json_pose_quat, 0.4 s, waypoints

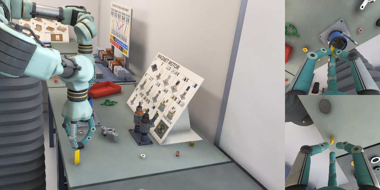R 284 -389 886, 0 0 -100, 57 -82 0, 23, tips 0 -20 146, 17 10 146, -17 10 146. L 377 -47 943, -1 -5 -100, -8 -100 5, 5, tips 0 10 147, 10 -6 147, -9 -5 147. Base. Camera 136 -1222 1378, 37 86 -36, 93 -37 8
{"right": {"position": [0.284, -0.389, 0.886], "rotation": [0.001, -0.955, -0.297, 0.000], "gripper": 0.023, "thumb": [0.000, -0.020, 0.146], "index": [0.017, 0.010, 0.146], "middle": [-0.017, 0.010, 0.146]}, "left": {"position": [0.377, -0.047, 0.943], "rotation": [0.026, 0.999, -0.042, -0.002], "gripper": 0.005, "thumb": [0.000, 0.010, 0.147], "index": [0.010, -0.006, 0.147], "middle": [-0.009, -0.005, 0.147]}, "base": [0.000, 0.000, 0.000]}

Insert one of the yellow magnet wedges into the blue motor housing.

{"right": {"rotation": [0.000, -0.956, -0.292, -0.001], "gripper": 0.024, "thumb": [0.000, -0.020, 0.147], "middle": [-0.018, 0.010, 0.146]}, "left": {"position": [0.377, -0.047, 0.937], "gripper": 0.000, "thumb": [0.000, 0.004, 0.144], "index": [0.009, -0.002, 0.145], "middle": [-0.006, -0.001, 0.145]}}
